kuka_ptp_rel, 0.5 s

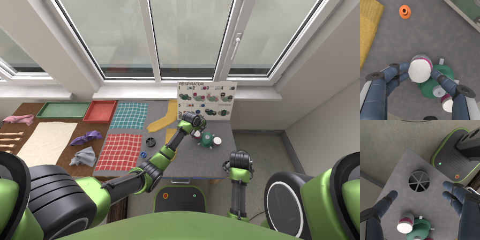R joints 12 -33 134 -25 -69 -140, 295 -310 852, 0 0 -100, -64 77 0, 92, tips 0 -55 145, 12 54 146, -12 54 147. L joints -35 16 83 19 -65 150, 511 -119 830, 0 1 -100, 46 -89 -1, 42, tips 0 30 145, 12 -29 146, -12 -29 146. Torso joints 641. Base. Head 0 57. Camera 102 -1 1633, 54 0 -84, 0 -100 0

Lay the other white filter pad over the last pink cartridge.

R: GRIP(91.8)
L: PTP_REL {A1 -0.09, A2 0.03, A3 -0.46, A4 0.01, A5 0.44, A6 -0.06}
L: GRIP(27.7)
